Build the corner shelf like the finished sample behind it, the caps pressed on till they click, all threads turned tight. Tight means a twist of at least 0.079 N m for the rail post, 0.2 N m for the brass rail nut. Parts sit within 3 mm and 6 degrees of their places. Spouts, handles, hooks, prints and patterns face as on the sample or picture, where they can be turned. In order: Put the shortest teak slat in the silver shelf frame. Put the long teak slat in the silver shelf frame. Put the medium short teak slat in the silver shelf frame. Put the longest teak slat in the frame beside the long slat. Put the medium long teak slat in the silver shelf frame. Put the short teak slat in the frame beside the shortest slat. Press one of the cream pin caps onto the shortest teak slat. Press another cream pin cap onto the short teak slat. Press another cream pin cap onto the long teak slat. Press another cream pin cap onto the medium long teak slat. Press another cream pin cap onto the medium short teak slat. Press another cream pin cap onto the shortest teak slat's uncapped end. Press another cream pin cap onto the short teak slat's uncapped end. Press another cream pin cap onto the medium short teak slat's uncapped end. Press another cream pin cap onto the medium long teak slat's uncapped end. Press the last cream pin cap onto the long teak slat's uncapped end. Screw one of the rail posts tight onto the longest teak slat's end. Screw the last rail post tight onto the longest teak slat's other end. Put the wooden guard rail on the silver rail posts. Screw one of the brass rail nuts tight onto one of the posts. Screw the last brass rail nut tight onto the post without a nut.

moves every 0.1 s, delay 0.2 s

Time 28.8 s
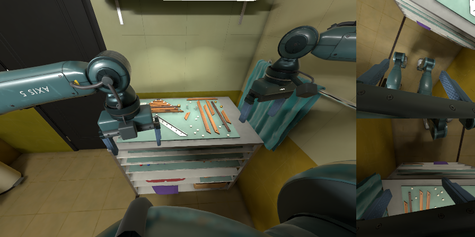C540 R567563327500600499404500472110e619508274 L470571304499600500596501527110e400526281 E484539

hold
B504499506
B513496521
B522493535
B525491540
B519493532
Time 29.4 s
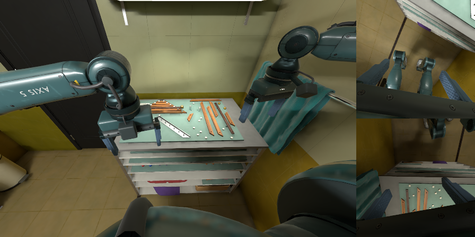C538 R563561336500600500405500469110e617506284 L467570309499600500595501531110e397525284 E484539

B509497515
B502500503
B500500500
B501499503
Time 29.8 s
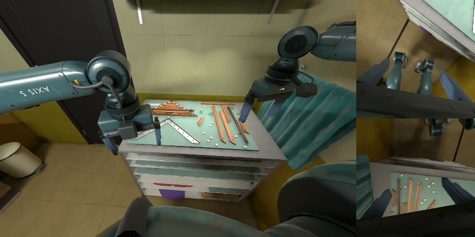C539 R566567324500600499404500473110e618512270 L468576301499600500596500527110e398530278 E484539

B503499505
B504499507
B505498509
B506497510
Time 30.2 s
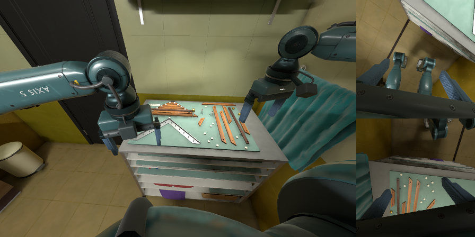C539 R565567325500600499404500472110e617512271 L468576302499600500596501527110e398530278 E484539

B507497511
B508498512
B508498513
B508497514
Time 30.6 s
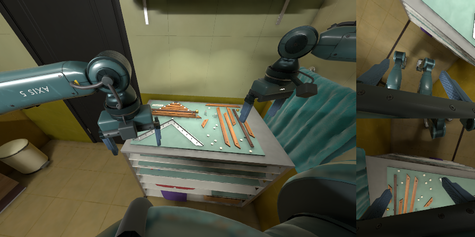C540 R565564328500600499405500470110e618509276 L468573302499600500596501530110e398528277 E484539

B509496514
B509497515
B509497516
B510497516
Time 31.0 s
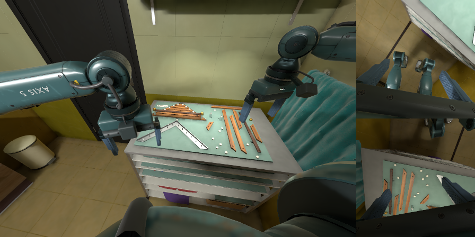C539 R566563330500600499404500470110e619507277 L469571305499600500596501529110e399526279 E484539

B510496516
B510496516
B510496516
B510497516
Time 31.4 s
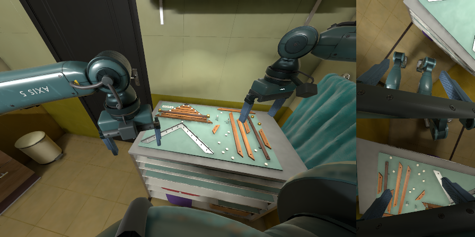C540 R564564330500600499404500472110e617509277 L467572307499600500596501528110e397527283 E484539

B509497515
B509497514
B508497514
B508497513
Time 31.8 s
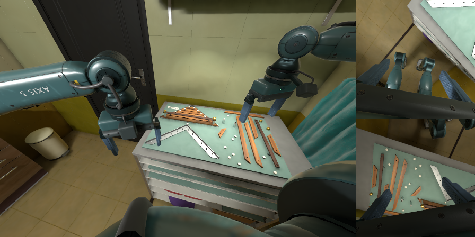C540 R564565327500600499404500472110e617509274 L467573303499600500596501528110e397528279 E484539

B507497512
B506498511
B506498510
B505498508
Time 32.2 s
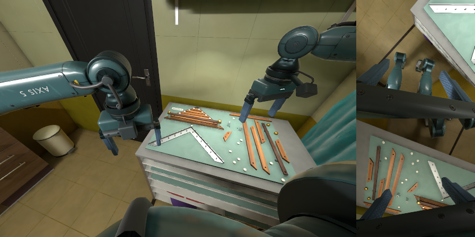C539 R567564330500600499404500471110e620509277 L470573305499600500596501529110e400527280 E484539

B504499506
B503499505
B502499504
hold
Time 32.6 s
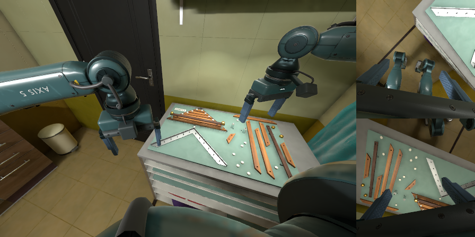C539 R565566328500600499404500471110e618511275 L468575303499600500596501529110e398529278 E484539

hold
B501500501
hold
B502500502
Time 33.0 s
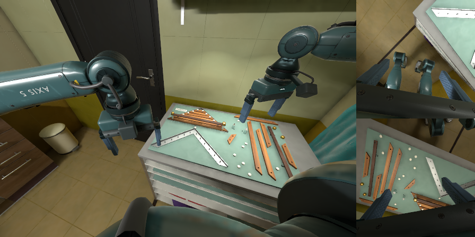C539 R565566327500600500404500471110e618511275 L468575303499600500596501529110e398529278 E484539

B502499503
B502499503
B502499504
B502499504
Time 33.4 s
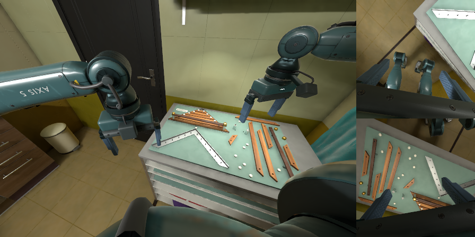C539 R565566328500600499404500471110e618511275 L468575303499600500596501529110e399529278 E484539

B503499505
B504499506
B504499506
B504499506
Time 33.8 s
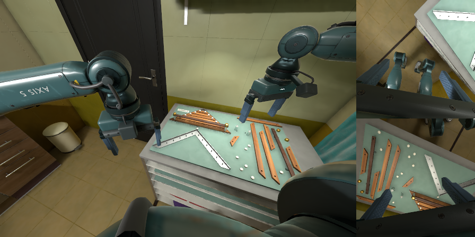C540 R566565330500600499404500472110e618509276 L469573306499600500596501528110e399528282 E484539

B504498507
B504498507
B504498507
B505498508
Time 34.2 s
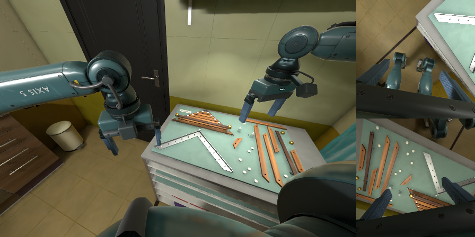C540 R569565331500600499404500471110e622510278 L472574307499600500596501528110e402529282 E484539

B505498508
B505499508
B505499508
B505498508
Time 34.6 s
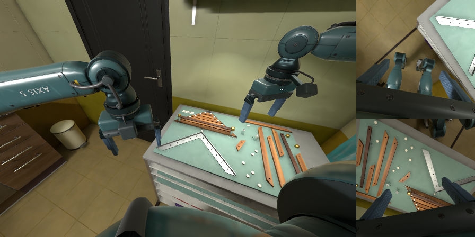C539 R568564329500600499404500471110e620509276 L470573305499600500596501528110e400528280 E484539

B505498508
B505498508
B504498508
B504498508
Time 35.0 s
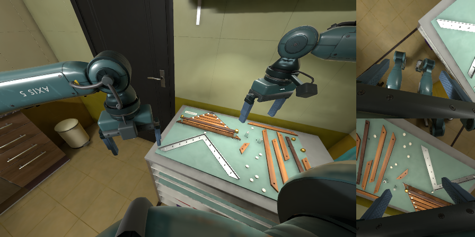C540 R568564327500600499404500471110e621509274 L471573303499600500596501529110e401528278 E484539

B505499508
B505499507
B504499506
B503498506
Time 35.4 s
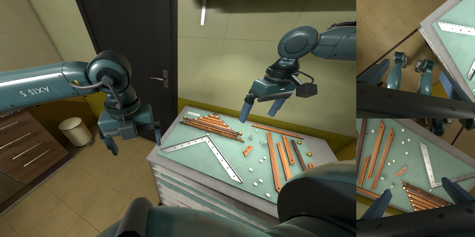C539 R569565327500600499404500472110e621510274 L471574303499600500596501528110e401528279 E484539

B503498506
B503499506
B503499505
B503499504
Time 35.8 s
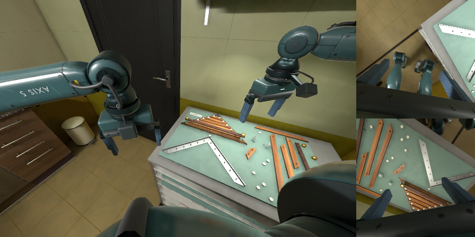C539 R569565327500600499404500472110e621510273 L471574303499600500596501528110e401528279 E484539

B503499503
B502500503
B501500503
hold
